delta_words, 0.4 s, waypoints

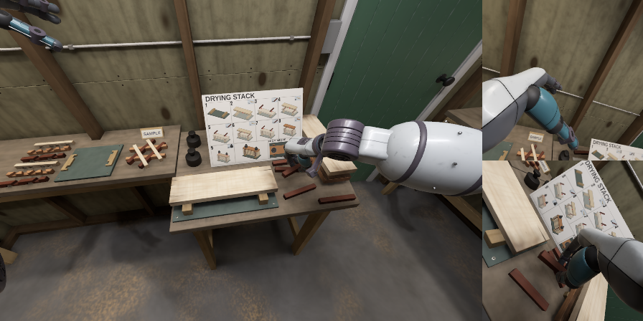R 209 500 451, 23 96 16, -58 0 82, 13, tips 22 40 153, 30 74 154, 6 73 154. L -419 84 489, 68 52 52, 45 26 -85, 119, tips 21 14 152, 30 -130 154, 6 -130 154. Base. Camera 1465, 0 72 69, 100 0 0

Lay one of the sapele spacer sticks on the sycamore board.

R left 44 up 20 near 11 ccw 25 close 13t501510497i500494498m500496499 L right 0i500500500m500500500 B500500500
